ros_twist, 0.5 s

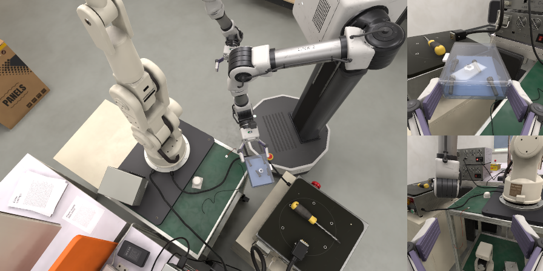R 399 -88 163, 38 92 0, 92 -38 0, 96. L 402 338 122, 5 98 -18, 100 -5 0, 87. Camera 645 680 1174, -5 -43 -90, -97 23 -5

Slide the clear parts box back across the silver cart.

right_twist: {linear: {x: 0.000, y: 0.000, z: 0.000}, angular: {x: 0.00, y: 0.00, z: 0.00}}
right_gripper: {position: 0.096}
left_twist: {linear: {x: 0.095, y: -0.092, z: -0.071}, angular: {x: 0.01, y: -0.01, z: -0.72}}
left_gripper: {position: 0.069}
